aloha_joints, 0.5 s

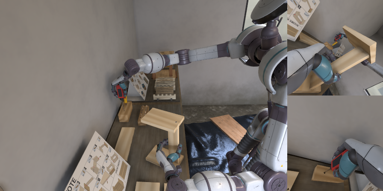R joints 83 31 -68 77 39 -77 59, 902 -174 1050, 1 -1 -100, 96 -27 1, 35, tips 9 28 151, 31 79 154, 8 88 155. L joints 18 19 16 91 107 -95 11, 526 253 985, -45 -89 -1, -89 45 0, 48, tips 22 -24 153, 30 -92 155, 6 -93 155. Torso joints 544. Base. Camera 531 980 1704, 15 -86 -49, -99 -12 -9
[0.312, 0.327, 0.288, 1.589, 1.868, -1.664, 0.190, 0.41, 0.022, -0.024, 0.153, 0.030, -0.092, 0.155, 0.006, -0.093, 0.155, 1.452, 0.541, -1.195, 1.345, 0.688, -1.345, 1.036, 0.30, 0.009, 0.028, 0.151, 0.031, 0.079, 0.154, 0.008, 0.088, 0.155, 0.544, 0.000, 0.000, 0.000]

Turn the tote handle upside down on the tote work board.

[0.311, 0.325, 0.289, 1.589, 1.870, -1.663, 0.189, 0.28, 0.027, -0.065, 0.140, 0.029, -0.065, 0.147, 0.007, -0.077, 0.150, 1.438, 0.542, -1.196, 1.348, 0.677, -1.337, 1.042, 0.17, 0.018, 0.068, 0.139, 0.030, 0.057, 0.145, 0.007, 0.071, 0.149, 0.545, 0.000, 0.000, 0.000]
